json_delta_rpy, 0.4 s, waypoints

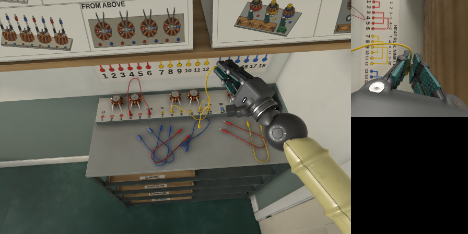R 752 -273 541, 78 63 0, 17 -21 96, 11. Base. Camera 302 -233 965, 53 13 -84, 20 -98 -3

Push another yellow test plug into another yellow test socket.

{"arm": {"position": {"x": -0.3, "y": -1.0, "z": -0.1}, "grip": 0.07}, "base": {"forward": 0.1, "left": 0.0, "turn_left": 0.0}}
